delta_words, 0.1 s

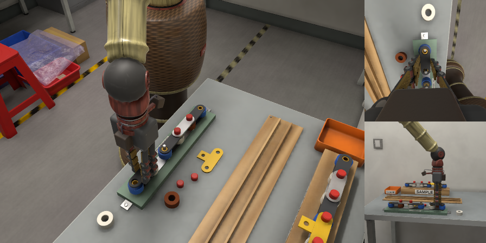R -108 629 452, 0 100 0, -84 0 54, 29. Base. Camera 1481, -1 72 70, 100 1 0

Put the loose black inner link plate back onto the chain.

R right 1 down 3 away 1 tipaway 0 close 11 B500500500
